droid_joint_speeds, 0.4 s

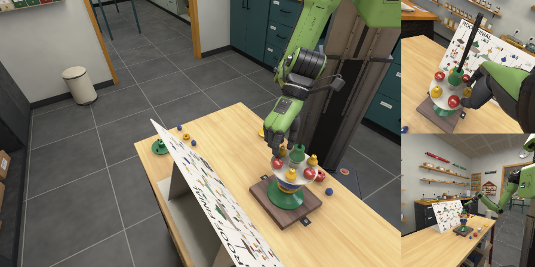R joints 12 14 118 -93 41, 522 -240 948, 12 17 -98, 82 -58 0, 19, tips 15 23 124, 15 71 125, 7 43 74, -10 40 66. Torso joints 756. Camera 975 -286 1403, -68 -28 -67, -31 95 -8

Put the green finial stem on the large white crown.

[-0.06, 0.00, 0.04, 0.02, 0.00, 0.80, 0.000, 0.000, 0.000, 0.000, 0.000, 0.000, 0.000, 0.000, 0.000, 0.000, 0.000, 0.000, 0.000]
